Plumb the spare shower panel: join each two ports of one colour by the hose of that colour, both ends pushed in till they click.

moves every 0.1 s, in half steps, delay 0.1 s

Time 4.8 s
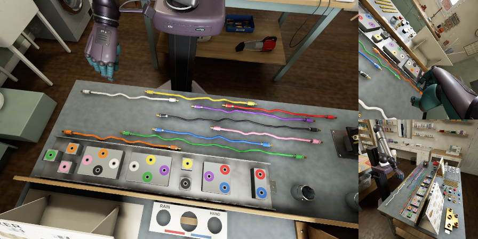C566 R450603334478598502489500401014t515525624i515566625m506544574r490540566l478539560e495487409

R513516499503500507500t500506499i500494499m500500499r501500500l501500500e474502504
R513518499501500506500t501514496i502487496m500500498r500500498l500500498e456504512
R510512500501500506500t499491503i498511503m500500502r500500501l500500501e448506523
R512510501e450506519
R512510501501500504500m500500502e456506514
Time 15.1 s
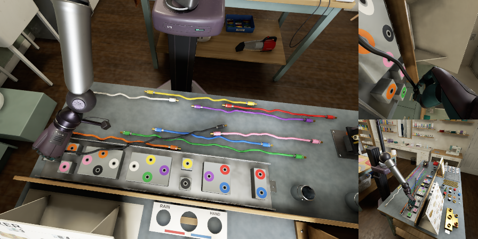C566 R394639280428569498493490401002t513535624i516559625m506545562r490543555l478542550e444537367

R530496497467474457500t503520493i502480492l500499501
R525496498468476454500t503524491i502476490r500500501
R521494497468478452500t504528488i504473487
R519492496468482450500t505531486i506470485
R517494498471488448500t507534484i503467482
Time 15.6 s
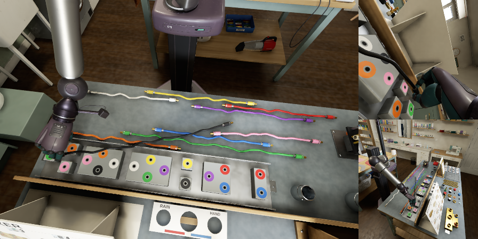C566 R402639277455584470503468405002t513535624i519559626m506545562r490543556l478542551e426547388

R515494497474496445500t510537481i506465479
R517496496478502444500i507465480
R518496494480508442500t510530486i505471485r500500499
R520498494484514443500t509522492i503479491m500501499r499501499l500501499
R518498494486520443500t509518494i502483493m500501500
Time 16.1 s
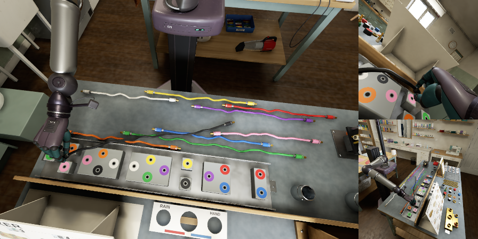C566 R407639276491588454489453412001t511536624i516558625m506545562r490543556l478542551e417568404

R520498494490524444500
R520500494492526445500i503483494m500500501l501500500
R522500495494526445500
R524500495496526446500
R524500493500528447500
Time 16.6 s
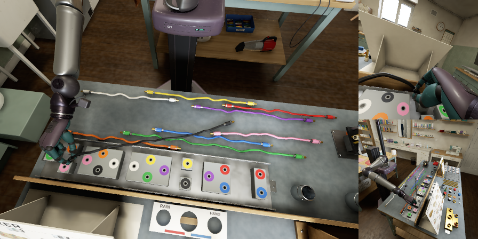C566 R412639274519582446455458421003t514534625i516559626m507546562r489544555l478542550e416574405

R526500494502528447500
R527500492504530448500e505474477
R531500491508530448500e508468473
R540500487509528453500t505519493r500499500e509468469
R551502485509522461500e510476467
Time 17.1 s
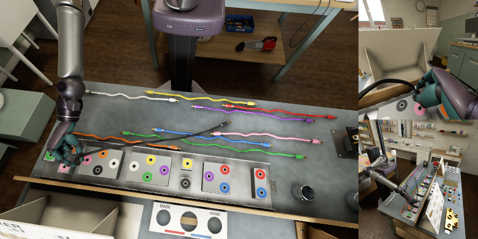C566 R418639272538571441427483434003t514534625i516559626m507546562r489544555l478542550e417571402

R557510482506514475500e509494471
R553510483e505514477
R538510488e503516486
R519504496e501508494
Re501502496
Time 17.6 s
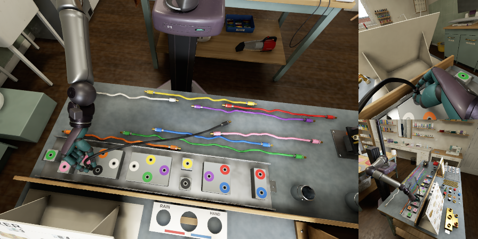C566 R428641268544566439419500441003t513534624i516559626m507546562r489543555l478542550e419570396

hold
hold
hold
Rt505523491i503479491
R504498501t506527489i504476489
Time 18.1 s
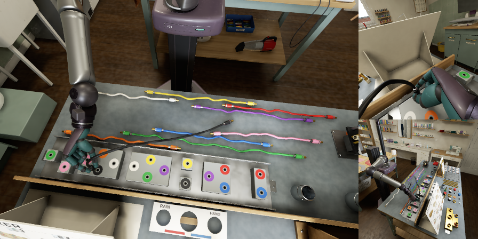C566 R429641268544566439419500441003t513534624i516559626m507546562r489543555l478542550e419571396

Rt506523491i504479491
Rt506519494i503483494
hold
hold
hold
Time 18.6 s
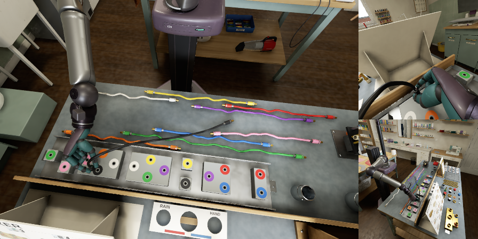C566 R429641268544566439419500441003t512534624i516559626m507546562r489543555l478542550e419571396

hold
hold
hold
R503506503
R503512503
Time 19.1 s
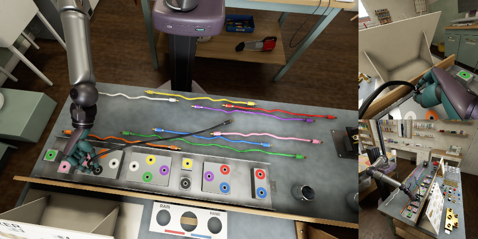C566 R429641268544566439419500441003t512534625i516559626m507546562r489543555l478542550e419571396

R503516503
R502514502t506521492i503481492
R502512502t506520493i503483493
R502508502t506521492i503481492
R502506500t507525490i504478491
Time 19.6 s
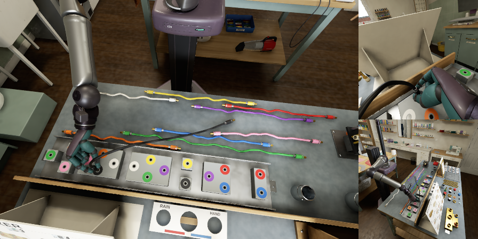C566 R430644268544566439419500441003t512534625i516559625m507546562r489543555l478542550e419574396

R502506500t507529488i504475489
Rt507527489i505476490
Rt507528488i505475488
Rt507521493i503482493
Rt506519494i503484494
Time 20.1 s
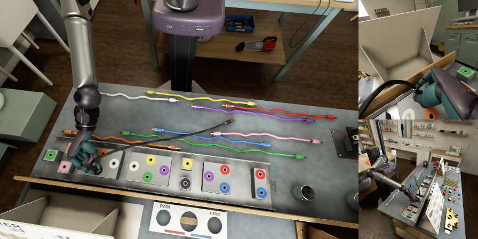C566 R430645268544566439419500441002t512534624i516558625m507546562r489543555l478542550e419576396

hold
Rt506520493
hold
hold
R502490502
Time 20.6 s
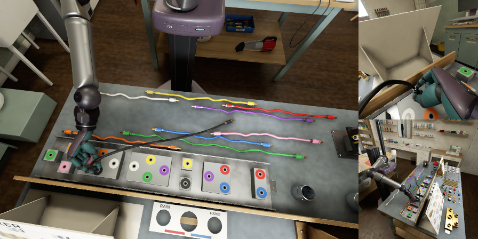C566 R430646268544566439419500441003t513534625i517559625m507546562r489543555l478542550e419575396

R502484502
R502478502
R503480503
hold
hold
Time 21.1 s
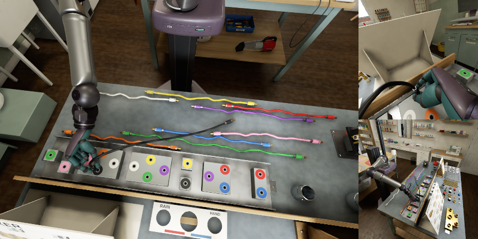C566 R430642268544566439419500441003t513534625i517559625m507546562r489543555l478542550e419573396

hold
hold
R502502500
R502506502
R502510502
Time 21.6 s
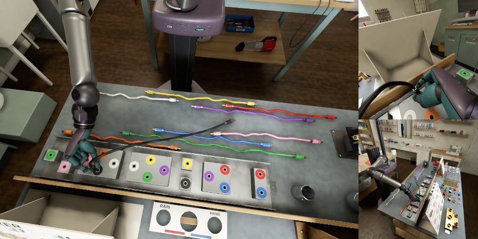C566 R430643268544566439419500441003t513534625i517559625m507546562r489543555l478542550e419572396

R502510502t506524491i503480492
R502510502t507527489i504477490
R502508500t507531486i504473487
R502508500t507523491i503480492
R502506500
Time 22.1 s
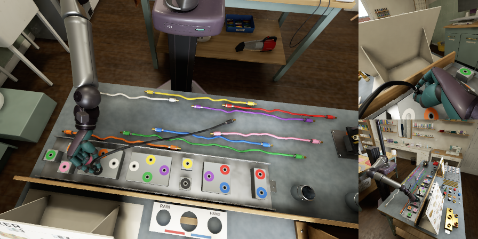C566 R430645268544566439419500441002t512535624i516558625m507546562r489543555l478542550e419575396

Rt508527489i504477490
Rt505519493i499483493
Rt506522491i502479491
R502500502t507526489i505476489
Rt506525490i503477490
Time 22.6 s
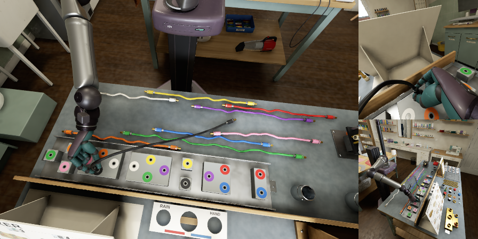C566 R430646268544566439419500441002t514535624i521558626m507546562r489543555l478542550e419576396

Rt505526490i499475489
Rt507524491i503478491
Rt507527489i504477490
Rt507531487i505474488
Rt507534484i505470484
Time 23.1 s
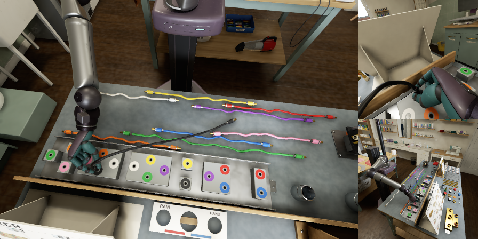C566 R430646268544566439419500441002t514535624i518558626m507546562r489543555l478542550e419576396

Rt506525490i502477490
Rt507526489i503476489
Rt508530487i505474487
Rt508535483i506469484
R500502502t507530487i504474488
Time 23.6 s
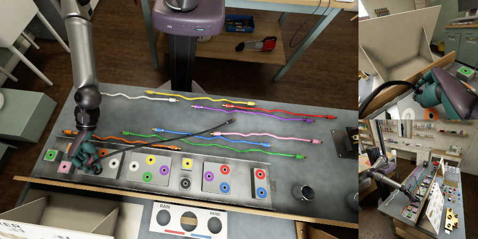C566 R430646268544566439419500441002t513535624i516558625m507546562r489543555l478542550e419576396

R497508503t507528488i504475489
R495512503t508532485i505472486
R497514505t507535483i505469484
R499512504t507538480i506466481
hold
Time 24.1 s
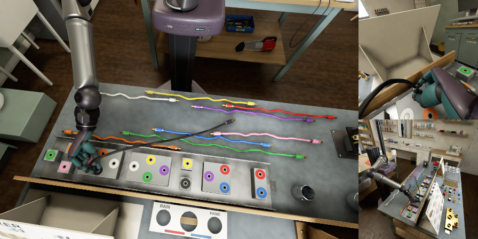C566 R429647268544566439419499441002t515535624i517558625m507546562r489543555l478542550e419577396

hold
Rt505537481
Rt506538480i507465480
R501510504
R501516504
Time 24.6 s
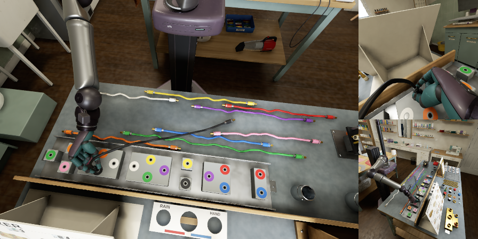C566 R429647268544566439419500441002t515535624i516558625m507546562r489543555l478542550e419577396

R503522507
R503526507
R503532507t505538480i507464479
R503536507
hold
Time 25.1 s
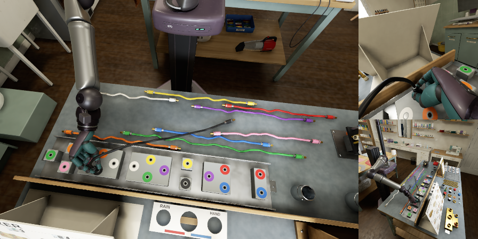C566 R429648268544565438419499441002t517535624i517559625m507546562r489543555l478542550e419580397

R505532505
hold
hold
hold
R504528501
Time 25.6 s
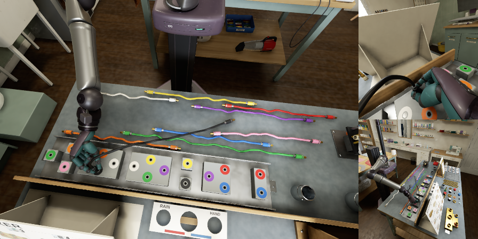C566 R429649268544565438419498441001t520536624i517560626m507546562r489543555l478542550e419581397

R502528498
hold
R504524501
hold
hold
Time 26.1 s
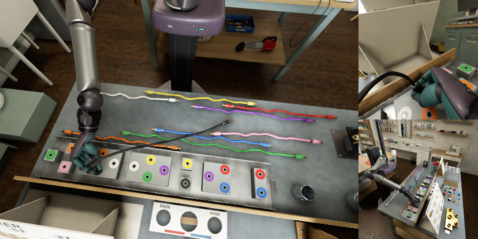C566 R429650268544565438419499441001t520536624i517559626m507546562r489543555l478542550e419581397

hold
R503522503
hold
hold
R502510500
R502500500t500529487i505471486
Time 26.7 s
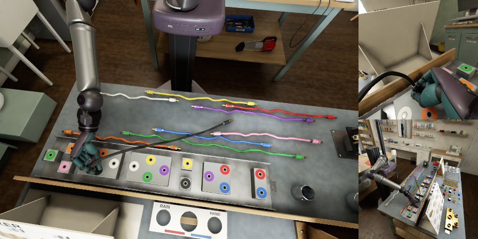C566 R429650268544565438419499441001t520536624i517559626m507546562r489543555l478542550e419582397

R502494500t500510497i501489497
R502492500t501499500i501501500
R502492502t501497500i501503500
R501492504t501496499i500505499
R491486522t498491499i499510499m500498504r500498504l501498503
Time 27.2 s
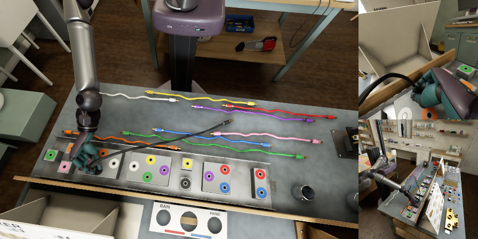C566 R429649268544566439419500441005t519533625i517561626m507546562r489543555l478542550e419578396

R487482546500502500500t497492500i499507500m500499506r500499503l501497504
R515480569507512504500t496495500i499504500r500498507l500498504
R559478581516522510500m500500506r500499504l500499503e491476541
R607482572529534515500t498500500i499499500m500500505l501499505
R634488560537544519500m500500502r500500502e518462430
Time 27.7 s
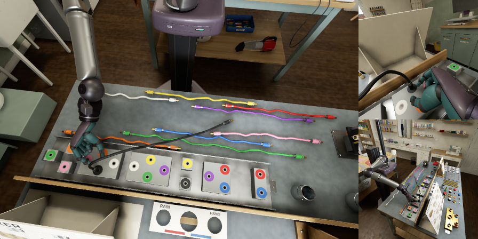C566 R430646278539569439416500446016t516525624i516569625m507544569r490541562l478540555e417575404

R644494545543548518500m500500502r500500502l501500504e536464381
R641496540545550517500t500503500i500497500m500499503r500500504e554472354
R631494536548550513500t500509498i501491498m500499502r500500502l500501500e571478344
R626494533549550509500t500503500i500497500m500500502r500500502l501500500e585492345
R622496532550552505500t501511497i502489497m500500499r500500499l500500499e598506352
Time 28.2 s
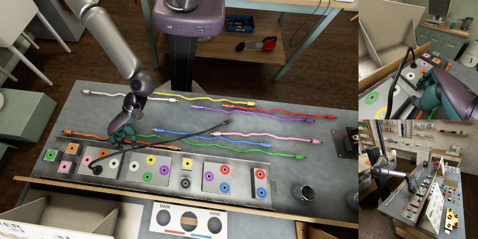C566 R457645288511588454402501479012t515528624i515566625m507543574r490540566l479539560e424568382

R618498531551552503500t500497501i500503501m500500501r500500501l500500501e605512364
R616498531549552499500t501510498i502490497m500500499r500500499l500500499e612498378
R613498528550550495500t499494502i498506502m499500501r500500501l501500500e619474392
R611496527549550491500e622460407
R609496527546550486500i498508502m500500501l500500501e618460423
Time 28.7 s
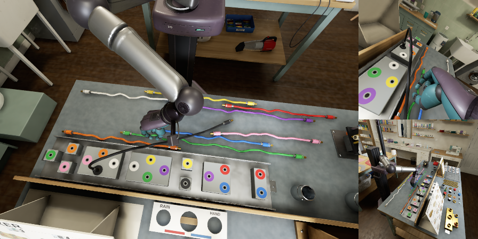C566 R481645296498599487401500517000t516535623i517558623m506543574r490540565l479539559e446567354

R609496527545552482500e611470437
R607498527544552479500e602480450
R608498529543552475500e594488458
R608500529539552472500e581494467
R612500532536552469500e557516476
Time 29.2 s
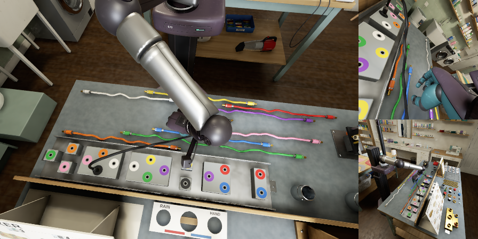C566 R505645303512597520415500553011t515528624i515566625m507543575r490540566l478539560e469560341

R616500533534552467500
R623502538531552462500
R626504541529550462500
R627508544525546463500e488574499
R620514542520540468500
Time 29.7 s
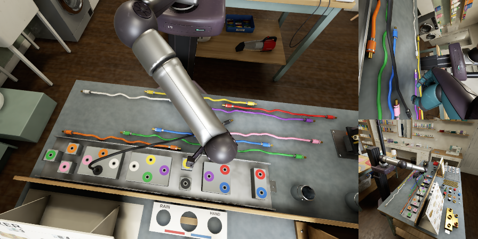C566 R531645311545584532441501581011t515528624i515566625m507543575r490540566l478539560e476567338

R593522532514528476500
R561528522
R532524512
hold
hold
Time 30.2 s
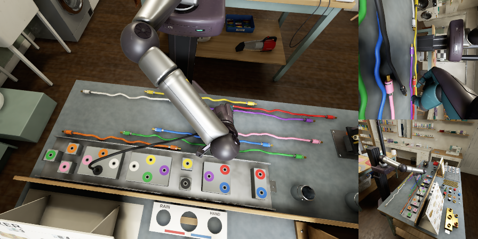C566 R550649317562572529457500591011t515528624i515566625m507543575r490540566l478539560e476578337

hold
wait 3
R495500503
hold
hold
R498498502
